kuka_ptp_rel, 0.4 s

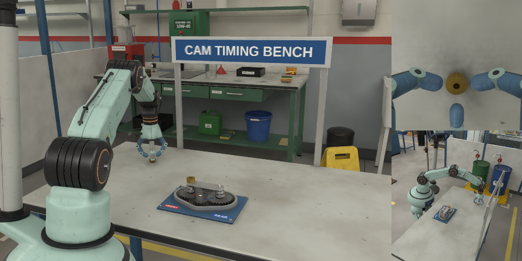R joints -30 54 58 -4 61 -14, 553 324 20, -1 0 -100, 70 71 -1, 38, tips 0 -27 132, 24 13 132, -23 14 132. Torso joints 276. Base. Camera -507 -695 581, 77 57 -29, 59 -80 -2

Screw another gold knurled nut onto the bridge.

PTP_REL {A1 0.04, A2 1.21, A3 -0.03, A4 -0.04, A5 -1.18, A6 0.06}
GRIP(37.3)
SET_thumb({thumb_x 0.0, thumb_y -2.7, thumb_z 2.0})
SET_index({index_x 2.7, index_y 1.8, index_z 2.0})
SET_middle({middle_x -2.7, middle_y 1.8, middle_z 2.0})
